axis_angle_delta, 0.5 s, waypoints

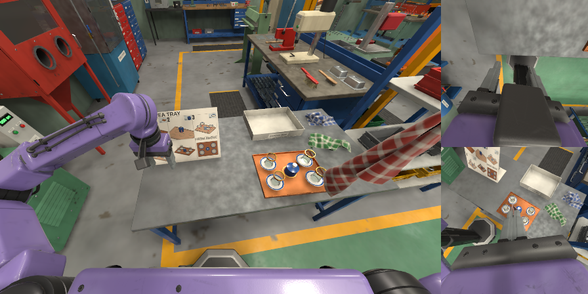R 369 -508 1398, 54 46 -71, 73 -67 12, 2. L 397 192 1132, 0 0 -100, 0 -100 0, 57. Base. Head 0 50. Camera 128 0 1541, 64 0 -77, 0 -100 0

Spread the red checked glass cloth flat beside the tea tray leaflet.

right position: -0.2 -0.1 0.0; rotation: 0.65 0.06 -0.76 0.2; gripper: 0.2
left position: 0.0 -0.1 0.0; rotation: -1.00 -0.08 0.06 0.3
base: 0.0 0.0 7.5
